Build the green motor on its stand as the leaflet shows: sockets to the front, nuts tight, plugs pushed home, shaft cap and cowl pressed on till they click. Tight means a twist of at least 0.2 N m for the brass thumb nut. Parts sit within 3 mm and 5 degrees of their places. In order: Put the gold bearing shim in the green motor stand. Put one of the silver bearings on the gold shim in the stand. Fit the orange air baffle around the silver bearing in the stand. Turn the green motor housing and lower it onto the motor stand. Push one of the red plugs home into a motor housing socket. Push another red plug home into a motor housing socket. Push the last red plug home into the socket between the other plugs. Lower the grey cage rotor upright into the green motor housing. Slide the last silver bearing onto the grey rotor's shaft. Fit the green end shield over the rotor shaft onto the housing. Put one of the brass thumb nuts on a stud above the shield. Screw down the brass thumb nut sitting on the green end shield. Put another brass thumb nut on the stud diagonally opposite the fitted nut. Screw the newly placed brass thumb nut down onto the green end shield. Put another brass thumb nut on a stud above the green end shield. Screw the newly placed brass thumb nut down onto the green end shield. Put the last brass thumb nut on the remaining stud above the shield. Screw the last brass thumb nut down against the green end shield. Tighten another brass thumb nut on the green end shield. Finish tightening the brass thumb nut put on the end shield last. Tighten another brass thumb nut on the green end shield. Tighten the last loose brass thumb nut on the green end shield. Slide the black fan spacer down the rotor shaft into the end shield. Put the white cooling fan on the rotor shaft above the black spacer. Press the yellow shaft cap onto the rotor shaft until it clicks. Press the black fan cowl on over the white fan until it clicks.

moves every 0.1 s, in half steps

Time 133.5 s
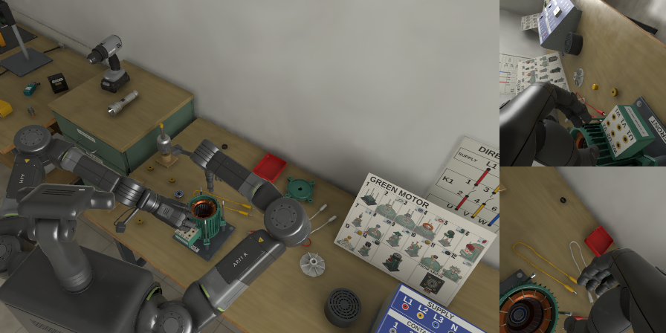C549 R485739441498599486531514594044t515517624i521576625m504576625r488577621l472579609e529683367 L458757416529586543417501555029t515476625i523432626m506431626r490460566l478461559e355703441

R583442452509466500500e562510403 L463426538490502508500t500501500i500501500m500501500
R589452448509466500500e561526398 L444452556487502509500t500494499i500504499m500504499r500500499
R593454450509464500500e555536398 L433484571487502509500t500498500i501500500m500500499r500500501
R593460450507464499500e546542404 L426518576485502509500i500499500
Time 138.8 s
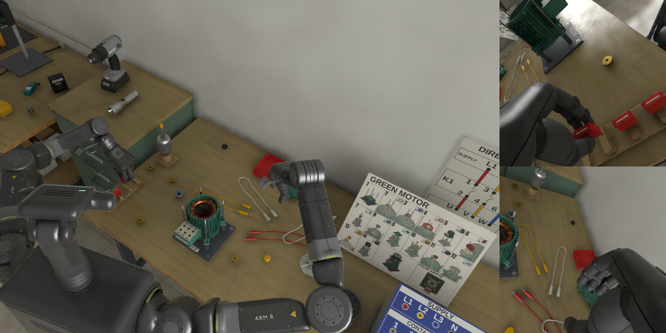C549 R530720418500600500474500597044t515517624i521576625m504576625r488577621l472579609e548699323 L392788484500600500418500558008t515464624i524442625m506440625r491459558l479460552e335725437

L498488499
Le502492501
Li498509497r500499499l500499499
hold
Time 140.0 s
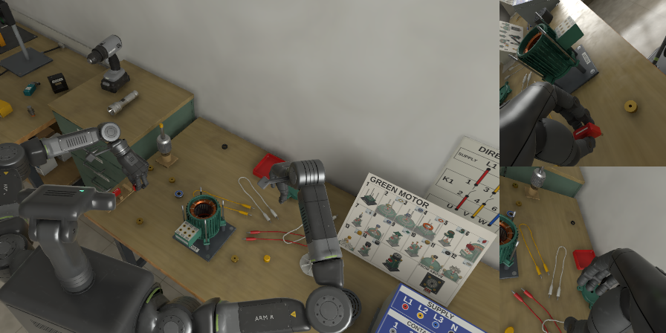C549 R530720418500600500474500597044t515517624i521576625m504576625r488577621l472579609e548699324 L412775464500600499418500557008t515464624i524442625m506440625r490457556l478458551e332717436

L571454427499498497500e512476503
L568456428
L571452427499498497500
L566458427498496499500
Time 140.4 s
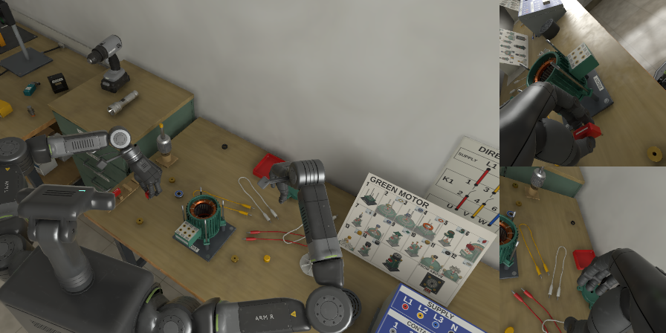C549 R530720418500600500474500597044t515517624i521576625m504576625r488577621l472579609e548699323 L427766449501600499417501556008t515464624i524442625m506440625r490457556l478458551e336712437

L569454426e540466509
L569454426e544464509
L569456426498498499500e551462508
L569462426
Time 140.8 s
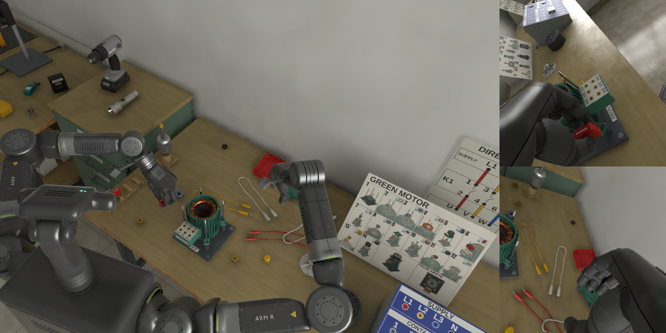C549 R530720418500600500474500597044t515517624i521576625m504576625r488577621l472579609e548699324 L442757434500600498416501554008t515464624i524442625m506440625r490457556l478458551e345705439

L569464426499498497500
L565484429
L558508434e560486503
L536532459500498500500
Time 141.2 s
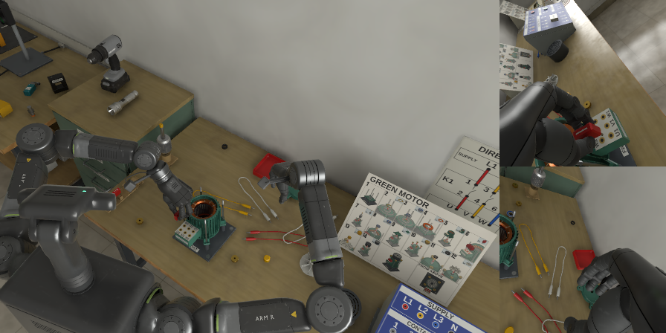C549 R531720418500600500474500597044t515517624i521576625m504576625r488577621l472579609e548699324 L455756420501600498416502554008t515464624i524442625m506440625r490457556l478458551e358700440

L511544485
L496534498
L495514502499500497500
hold
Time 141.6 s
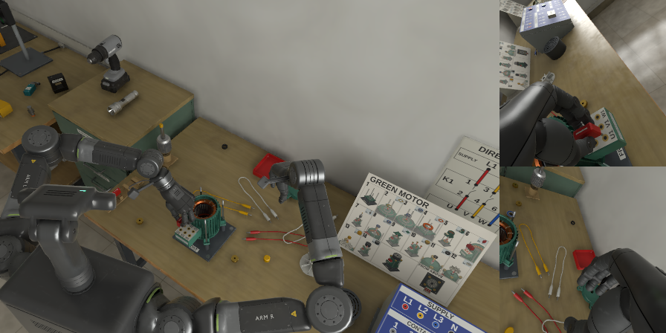C549 R530720418500600500474500597044t515517624i521576625m504576625r488577621l472579609e548699324 L456762419501600498415502553008t515464624i524442625m506440625r490457556l478458551e360703441

hold
hold
L498500499
L498506504
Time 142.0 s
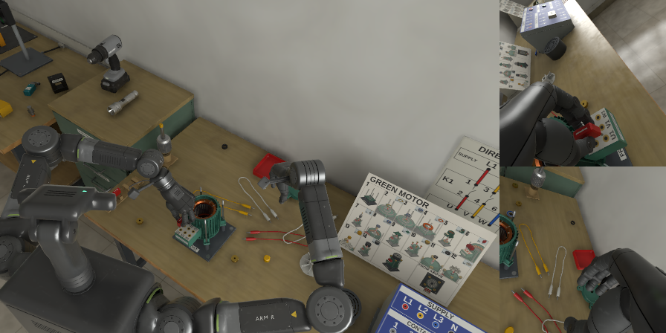C549 R531720418500600500474500597044t515517624i521576625m504576625r488577621l472579609e548699324 L456762419501600498415502553008t515464624i524442625m506440625r490457556l478458551e360703441

L498508504502500501500
L497510501
L498508499
L498510499
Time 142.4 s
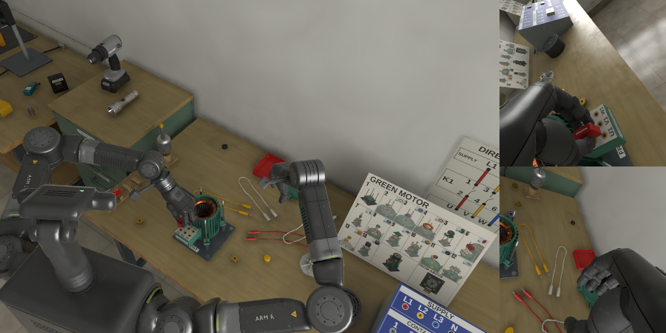C549 R530720418500600500474500597044t515517624i521576625m504576625r488577621l472579609e548699324 L456765420501600498415502553008t515464624i524442625m506440625r490457556l478458551e360704441

L498508499
L496508498
L496508498
L498508499
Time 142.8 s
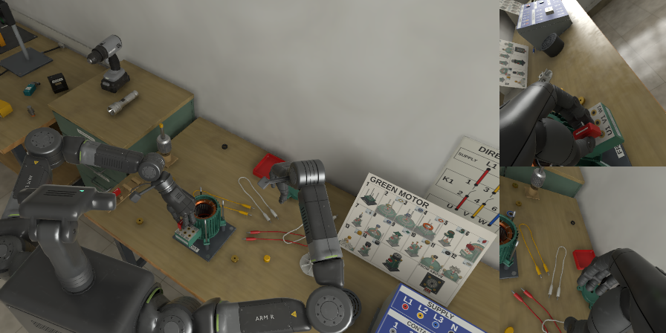C549 R530720418500600500474500597044t515517624i521576625m504576625r488577621l472579609e548699324 L456767420501600498415502553008t515464624i524442625m506440625r490457556l478458551e361706441

L498506499
hold
hold
L498498499
hold
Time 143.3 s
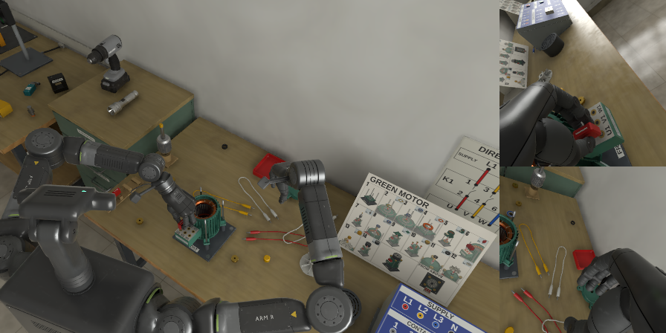C549 R530720418500600500474500597044t515517624i521576625m504576625r488577621l472579609e548699324 L456767420501600498415502553008t515464624i524442625m506440625r490457556l478458551e361706441

hold
hold
L496498498
hold
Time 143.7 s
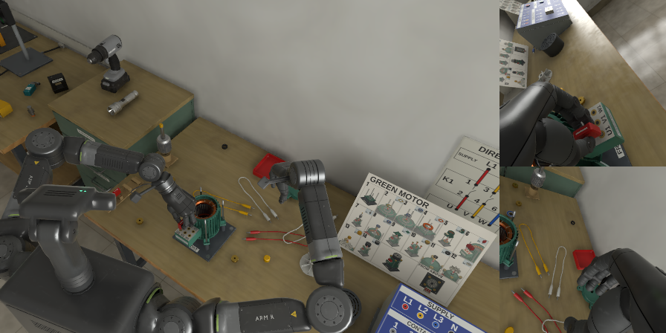C549 R530720418500600500474500597044t515517624i521576625m504576625r488577621l472579609e548699324 L456767420501600498415502553008t515464624i524442625m506440625r490457556l478458551e361706441

Lt503475490i497515495m500512494r500500501l500501501
Lt505461479i495522490m499519489
Lt507456473i495525487m499522486
Lt507455472i493525487m497521487l501500500
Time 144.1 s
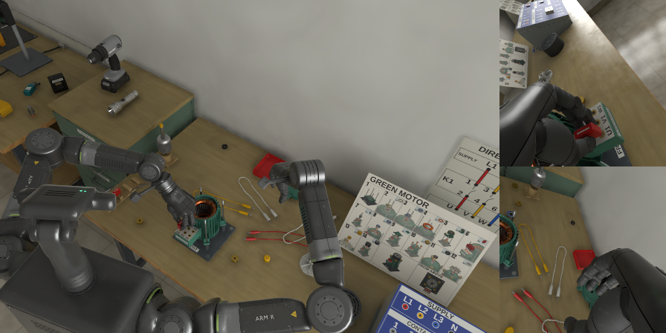C549 R530720418500600500474500597044t515517624i521576625m504576625r488577621l472579609e548699324 L456767420501600498415502553006t516464624i527444625m508442624r490458557l478459552e361706441

Lm497520488r500499499
Lm498521488
hold
L498502499
L498504499
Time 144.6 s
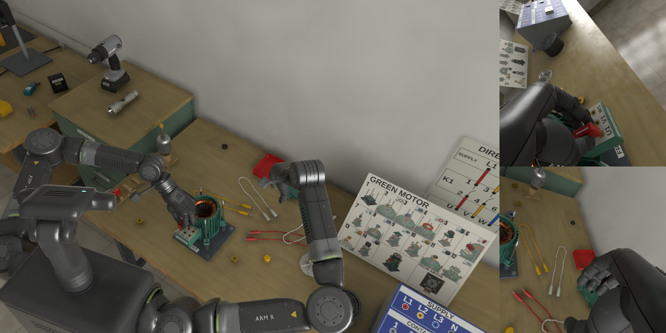C549 R530720418500600500474500597044t515517624i521576625m504576625r488577621l472579609e548699324 L456767420501600498415502553006t515464624i525443625m507442624r490457556l479459551e361706441

L498506499
L496508498
L496512498
L496512498
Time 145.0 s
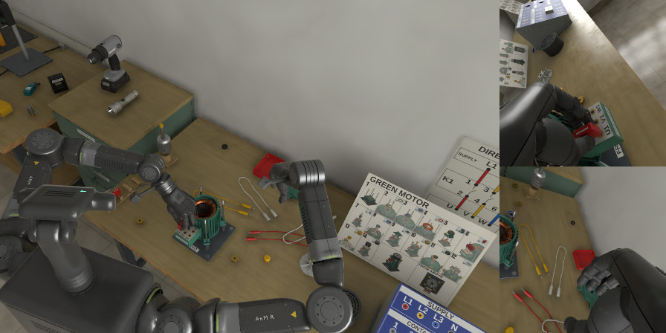C549 R530720418500600500474500597044t515517624i521576625m504576625r488577621l472579609e548699324 L456768420501600498415502553006t515463624i525443625m507442624r490457556l479459551e361707441

L498510499
L496510498
L496514498
L496516498500500500500
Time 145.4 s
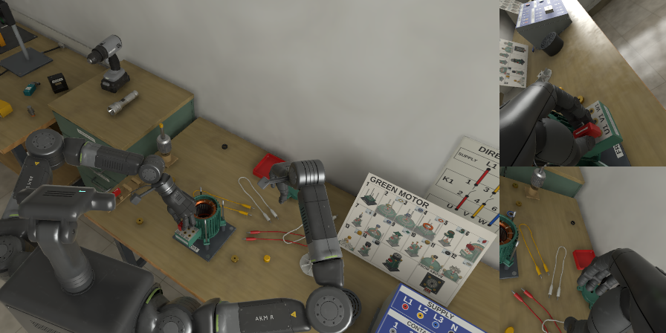C549 R530720418500600500474500597044t515517624i521576625m504576625r488577621l472579609e548699324 L456769420501600499415502553006t515463624i525443625m507442624r490457556l479459551e361707442

L496518498
L496520498
L498518499
L498518499
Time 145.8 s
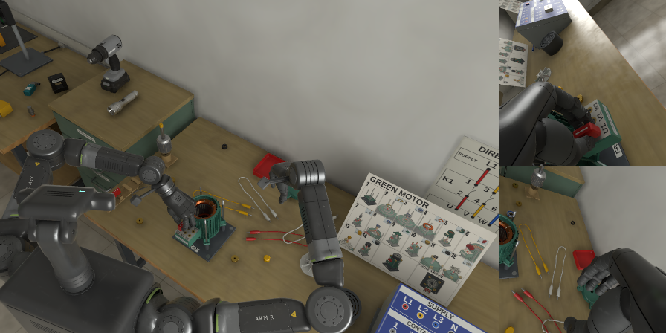C549 R530720418500600500474500597044t515517624i521576625m504576625r488577621l472579609e548699324 L456770420502600499415502552006t515464624i525443625m507442624r490457556l479459551e361708442

hold
Lt507455472i494524488m498521489
hold
hold
L499500502500500500500
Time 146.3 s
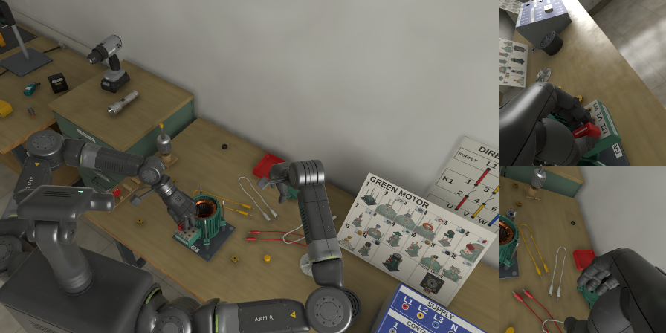C549 R530720417500600500474500597044t515517624i521576625m504576625r488577621l472579609e548699324 L456770420502600499415502553006t515464624i524443625m505442624r490457556l479459551e361708442

hold
hold
hold
L498498499
hold
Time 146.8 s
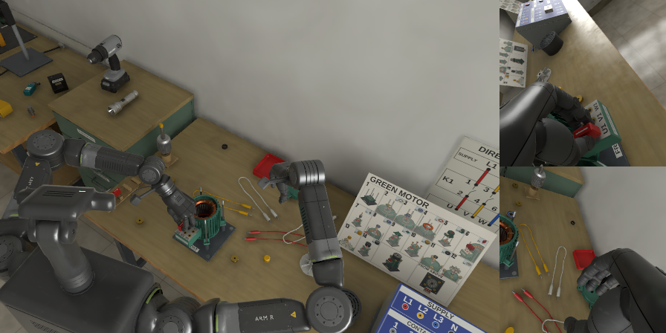C549 R530720418500600500474500597044t515517624i521576625m504576625r488577621l472579609e548699324 L456770420501600498415502553006t515463624i524443625m505442625r490457556l479459551e361708442

hold
hold
L498498499
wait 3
Lt505462480i496520491m500517490l500499500
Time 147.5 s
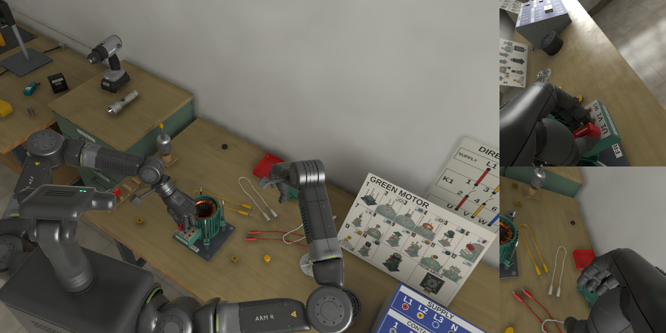C549 R530720418500600500474500597044t515517624i521576625m504576625r488577621l472579609e548699324 L456770420502600498415502553006t515464624i524443625m506442625r490457556l479459551e361708442

Lt502484494i498508497m500507497l500499500
Lt499500500i499500500m499500500l500501500
Lt498501500i498499500m497499500l500501500
Lt499501500i499498500m499498500
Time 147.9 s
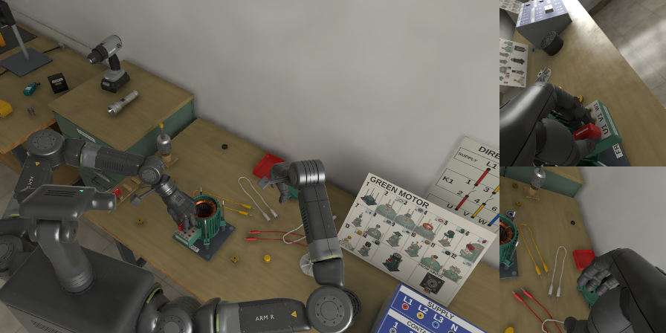C549 R530720418500600500474500597044t515517624i521576625m504576625r488577621l472579609e548699324 L456770420502600499415502553011t515466625i525441626m506440625r490457556l478459551e361708442

Lt500501500i499498500m499498500
Lt500505499i500495500m499495500r500501501l501500501
Lt500506499i499494499m500494500r500502504l500500503
L496498498i500496500m500496500l500501503
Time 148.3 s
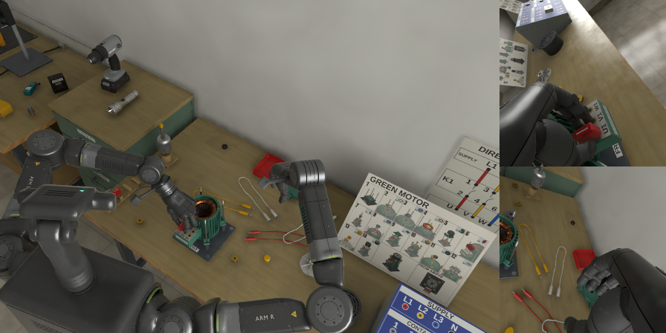C549 R530720418500600500474500597044t515517624i521576625m504576625r488577621l472579609e548699324 L456770420502600498415502553021t515471624i524436625m506435625r490458558l478459553e360708442

Lt500501500m501500500r500502506l500502506
Lr500501505
Lr500501505l501501504
L498498499r500500502
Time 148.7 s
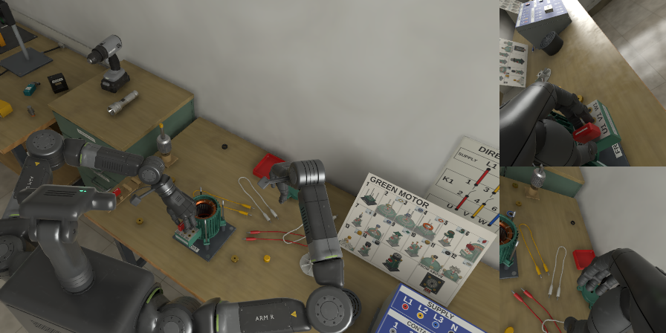C549 R530720418500600500474500597044t515517624i521576625m504576625r488577621l472579609e548699324 L456770420502600498415502553021t515471624i524435626m506435625r490460565l479461558e360708442

Lr500500502l501500501
Ll500500501
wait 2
L496498498
hold
L496500500
hold
